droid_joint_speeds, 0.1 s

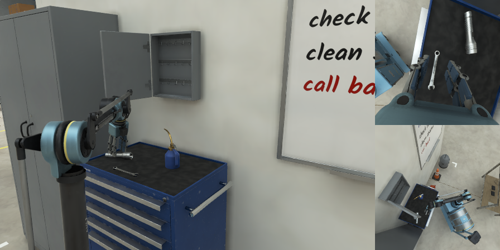R joints -81 3 89 10 75 -57, 322 636 122, -14 29 -95, 71 70 11, 50. Camera 483 -720 577, 14 96 -25, 99 -15 -1

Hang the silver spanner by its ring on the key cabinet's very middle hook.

[0.27, 0.05, 0.23, 0.39, 0.21, -0.39, 0.58]
